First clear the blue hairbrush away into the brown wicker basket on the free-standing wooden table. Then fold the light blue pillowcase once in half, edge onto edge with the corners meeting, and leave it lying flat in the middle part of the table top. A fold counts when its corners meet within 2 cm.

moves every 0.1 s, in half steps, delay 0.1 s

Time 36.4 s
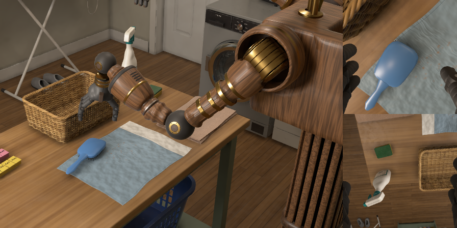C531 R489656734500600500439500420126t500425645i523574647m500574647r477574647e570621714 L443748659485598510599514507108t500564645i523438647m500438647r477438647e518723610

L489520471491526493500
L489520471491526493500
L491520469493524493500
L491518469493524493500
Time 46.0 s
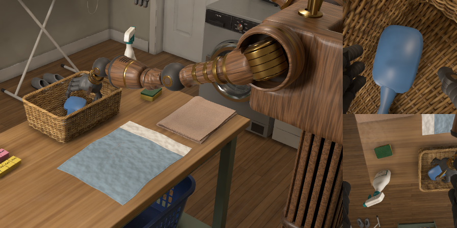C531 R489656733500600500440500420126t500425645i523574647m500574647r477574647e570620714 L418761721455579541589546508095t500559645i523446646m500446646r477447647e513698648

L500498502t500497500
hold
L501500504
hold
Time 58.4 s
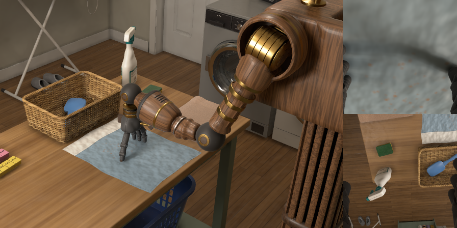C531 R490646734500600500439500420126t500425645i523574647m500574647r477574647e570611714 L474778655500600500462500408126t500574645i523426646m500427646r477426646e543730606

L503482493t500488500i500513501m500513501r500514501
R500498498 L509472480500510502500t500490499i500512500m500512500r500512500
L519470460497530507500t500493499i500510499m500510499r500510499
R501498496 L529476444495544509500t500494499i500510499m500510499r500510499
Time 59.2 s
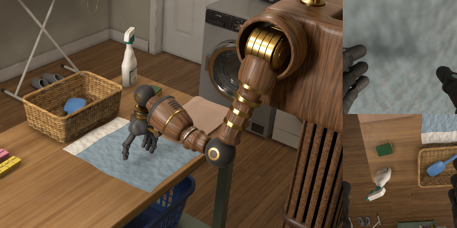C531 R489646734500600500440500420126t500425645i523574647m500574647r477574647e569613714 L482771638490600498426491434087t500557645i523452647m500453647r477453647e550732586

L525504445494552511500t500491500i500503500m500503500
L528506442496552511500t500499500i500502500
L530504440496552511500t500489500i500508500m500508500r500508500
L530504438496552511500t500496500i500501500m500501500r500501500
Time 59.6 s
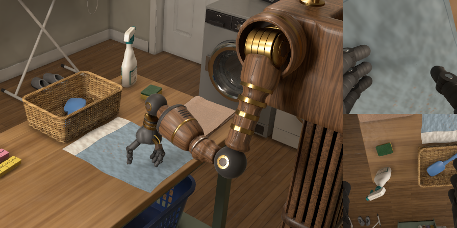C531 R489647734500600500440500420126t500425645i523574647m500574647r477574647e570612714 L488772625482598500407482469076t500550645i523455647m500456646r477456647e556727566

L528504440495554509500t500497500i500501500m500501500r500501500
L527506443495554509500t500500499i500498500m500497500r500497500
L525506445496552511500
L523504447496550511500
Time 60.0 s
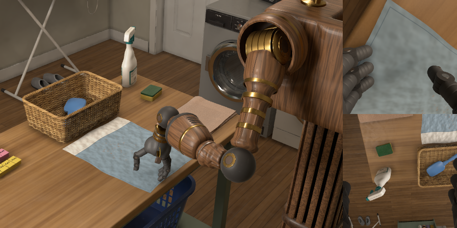C531 R490646733500600500439500420126t500425645i523574647m500574647r477574647e570611714 L494773612474597505404474509070t500546645i523457647m500458647r477457647e557711541

L522504451495544509500
L521502456497536507500
L515502467497526505500
L511502482498518502500
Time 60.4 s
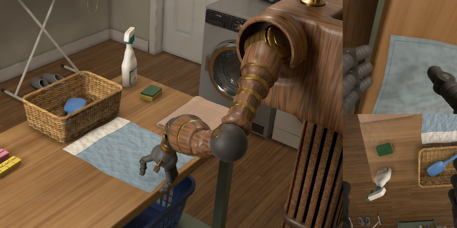C531 R490646734500600500439500420126t500425645i523574647m500574647r477574647e570611714 L498774602471595511414469539071t500545644i523457647m500457647r477457647e546682525

L505500491
R500500500 L502498498500502500500
hold
hold
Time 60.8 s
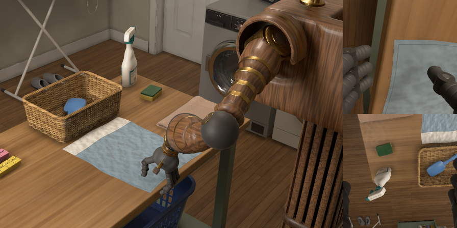C531 R489646734500600500439500420126t500425645i523574647m500574647r477574647e570611714 L499774600471595512416468544071t500546644i523457647m500457646r477457647e540673524

L500500498
hold
R502498500 L500508498
R498500500 L497526496
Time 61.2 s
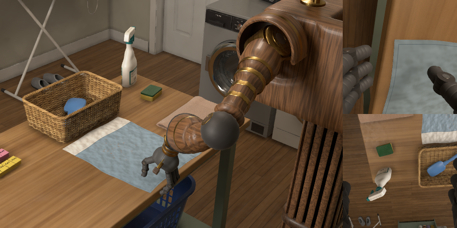C531 R490646734500600500439500421126t500425645i523574647m500574647r477574647e570611714 L499774600471595512416468545071t500546644i523457647m500457647r477457647e540673525

L495536497
L495536495498500502500
L497526496
R502498500
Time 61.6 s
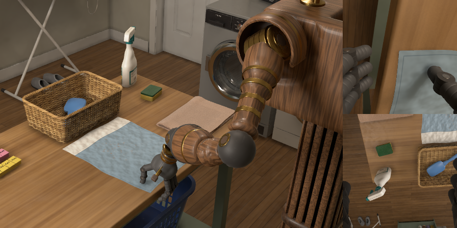C531 R489646734500600500440500420126t500425645i523574647m500574647r477574647e569612714 L498782599470595512416468544071t500546644i523457647m500457646r477457647e552687525

Lt500500501
Lt500499501
L498502500500500498500t500498501
hold
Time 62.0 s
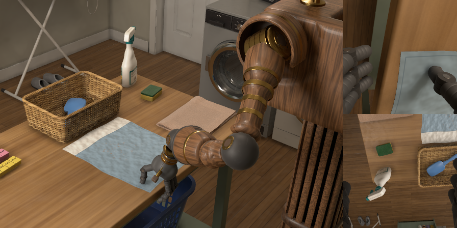C531 R489646734500600500440500420126t500425645i523574647m500574647r477574647e569612714 L498782600469594512416467544072t500546645i523457647m500457646r477457647e554689526

Lt500498501
R502498500 L502502498
L498502500
R499500504 Lt500495500i500503500m500503500r500503500
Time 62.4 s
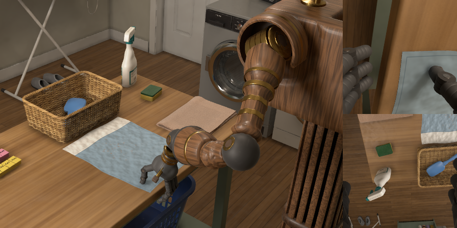C531 R490646733500600500439500420126t500425645i523574647m500574647r477574647e570611714 L499782599469594512417467544073t500547645i523457647m500457646r477457647e554689525

L500502498t500495500i500504500m500504500r500505500
L501502496t500495500i500505500m500505500r500505500
R500500498 L503500495t500499500i500505500m500505500r500505500
L503500495t500497500i500501500m500501500r500501500
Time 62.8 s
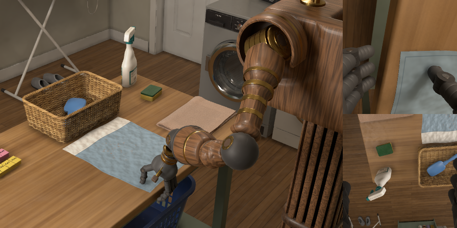C531 R490646734500600500439500420126t500425645i523574647m500574647r477574647e570611714 L498782600469594512417467544068t500546645i523461647m500461647r477461647e554689525

L503500493i500502500m500502500r500502500
L505498493t500489500i500505500m500505500r500505500
Lt500488500
L501498496t500488500i500505500m500505500r500505500
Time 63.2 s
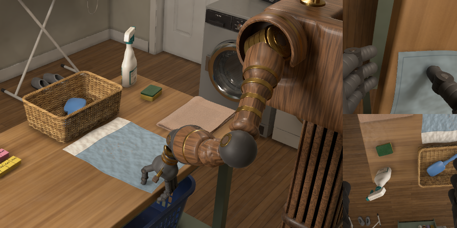C531 R490646734500600500439500420126t500425645i523574647m500574647r477574647e570611714 L499781599470595512416468544061t500543645i523464647m500464647r477464647e553687525

L503498495t500501500i500505500m500505500r500505500
L503500495i500505500m500505500r500505500
L503500495i500505500m500505500r500505500
L503498495i500505500m500505500r500505500
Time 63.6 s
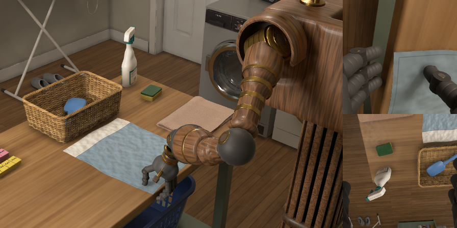C531 R489646734500600500439500420126t500425645i523574647m500574647r477574647e570611714 L499781598470595512416468544053t500541645i523470647m500470647r477470647e551685524

R504498497 L504496497i500505500m500505500r500505500
L504496497i500505500m500505500r500505500
L502496498i500505500m500505500r500505500
L500498498i500505500m500505500r500505500
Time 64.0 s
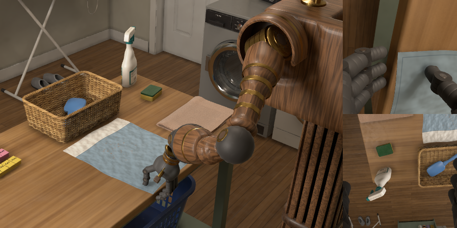C531 R490646733500600500439500420126t500425645i523574647m500574647r477574647e570611714 L500781597470595512416468544049t500542645i523476647m500476647r477476647e550683524

L500498498i500505500m500505500r500502500
R500500500 L502498498i500505500m500505500r500501500
L503496495i500505500m500505500
L503496495i500505500m500505500
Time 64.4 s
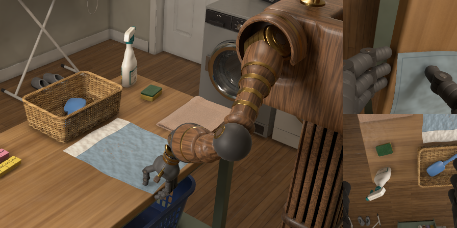C531 R489646734500600500440500420126t500425645i523574647m500574647r477574647e569613714 L500780597470595512416468544043t500542645i523482647m500481647r477477647e548681524

R502498502 Li500505500m500505500
L502498500i500505500m500505500
L504498497i500505500m500501500
L504498497i500505500
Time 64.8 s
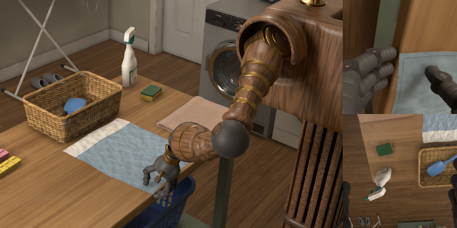C531 R490646734500600500439500420126t500425645i523574647m500574647r477574647e570611714 L501780596470595512416468544040t500542645i523487647m500485647r477477647e546678523

L502496498i500506500
L502496498i500506500
Lt500499499i500501499m500502499r500502499
R502498498 Lt500495500i500502499m500504499r500504499
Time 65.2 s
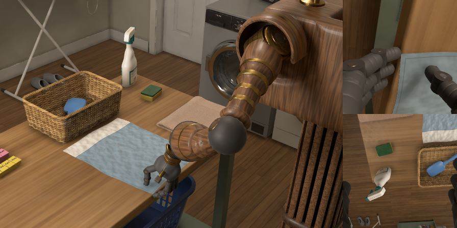C531 R489647734500600500440500420126t500425645i523574647m500574647r477574647e570611714 L501779596470595512416468544039t500542645i523493647m500485647r477477647e545675523

L502500500t500493499i500502498m500504499r500504499
R500500502 L500500500t500493499m500504499r500504499
Lt500497500i500503500m500502500r500502500
R500500502 Lt500496501i500502501m500503501r500504501
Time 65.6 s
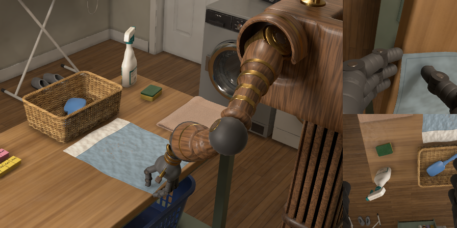C531 R489646734500600500439500420126t500425645i523574647m500574647r477574647e569612714 L501779596470595512416468544029t500536644i523494645m500489646r477481646e545676523

L502496500t500496501i500498501m500499501
L500494500t500495500r500504500
L500492502t500495500r500506500
R500500498 L500492500t500495500r500501500
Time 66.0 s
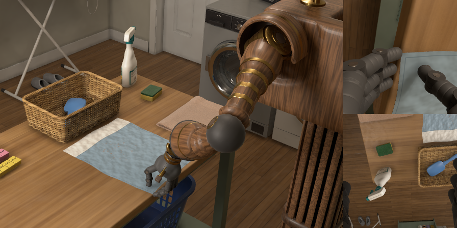C531 R490646734500600500439500420126t500425645i523574647m500574647r477574647e569612714 L501778596470595512416468544026t500532645i523493647m500488647r477484647e543674523

L500492500t500495500
L500492500t500495500
L500490498t500495500
L500488498t500495500
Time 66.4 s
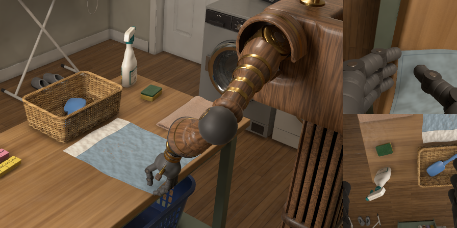C531 R489646734500600500439500420126t500425645i523574647m500574647r477574647e570611714 L501777596470595512416468544021t500527645i523492647m500488647r477485647e538669524

R502498500 L501488496t500495500
L502490500t500495500e422438544
Lt500495500e453466531
R498502500 Lt500495500
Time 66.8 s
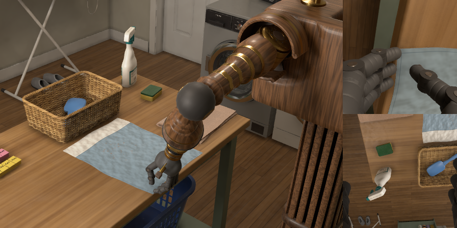C531 R490646734500600500439500420126t500425645i523574647m500574647r477574647e570612714 L501775596470595512416468544016t500521645i523492647m500488647r477485647e523656531

Lt500495500
L504500497t500495500
Lt500495500e513510492
R506496499 L502498500t500495500
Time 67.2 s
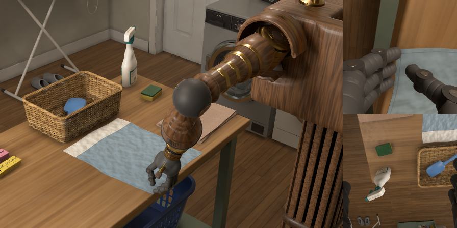C531 R489646733500600500440500420126t500425645i523574647m500574647r477574647e569612714 L501775595470595512416468544010t500516645i523492647m500488647r477485647e521655533

Lt500495500
L498498502t500495500
R497502507 L498500502t500495500e468478526
R500500502 Lt500510500i500488500m500493500r500496500e456470536
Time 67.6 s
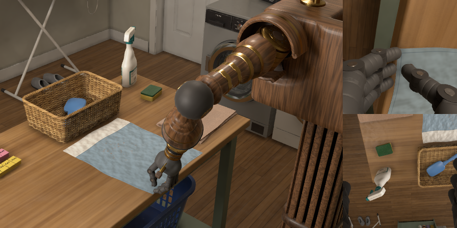C531 R489646734500600500439500420126t500425645i523574647m500574647r477574647e570611714 L501775596470595512416468544005t500510645i523492647m500488647r477485647e522655532

L500498500t500520500i500480500m500484500r500487500
L500498498498502502500t500527500i500474500m500481500r500480500e576554444
L498498498496504503500t500521500i500480500m500481500r500482500e603578429
L500500502496506503500e583570453
